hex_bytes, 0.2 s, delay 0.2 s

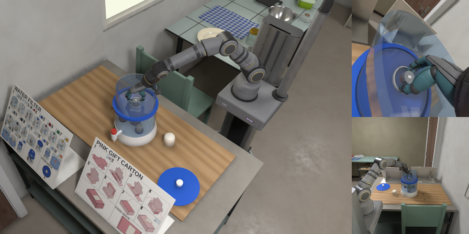R -66 1092 1037, 2 100 0, -100 2 -7, 40, tips 13 13 104, 20 66 106, 5 65 105. Base. Camera 1317, 9 75 66, 99 -11 0

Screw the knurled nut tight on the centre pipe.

7F38037EA7D6807408801800800800800800800800800800800800800
